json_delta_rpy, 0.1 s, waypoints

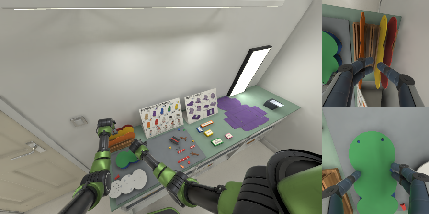R 564 75 921, 0 0 -100, -98 -20 0, 68, tips 0 -42 145, 12 42 147, -12 44 147. L 739 241 1026, 12 -6 -99, 97 23 10, 8, tips 0 13 146, 12 -12 147, -12 -12 146. Base. Camera 117 -17 1819, 72 -16 -68, -21 -98 0

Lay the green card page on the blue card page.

{"right": {"position": {"x": 0.9, "y": -4.6, "z": -1.8}, "rotation": {"roll": -0.4, "pitch": 0.4, "yaw": 0.5}, "grip": 0.42, "thumb": {"thumb_x": 0.0, "thumb_y": 15.9, "thumb_z": -2.1}, "index": {"index_x": 0.0, "index_y": -13.9, "index_z": -1.2}, "middle": {"middle_x": 0.0, "middle_y": -14.4, "middle_z": -1.2}}, "left": {"position": {"x": 0.5, "y": 0.5, "z": -0.6}, "rotation": {"roll": -0.1, "pitch": 0.0, "yaw": 0.1}, "thumb": {"thumb_x": 0.0, "thumb_y": 0.3, "thumb_z": -0.2}, "index": {"index_x": 0.0, "index_y": -0.1, "index_z": 0.1}, "middle": {"middle_x": 0.0, "middle_y": 0.3, "middle_z": 0.7}}, "base": {"forward": 0.4, "left": 0.6, "turn_left": 0.0}}
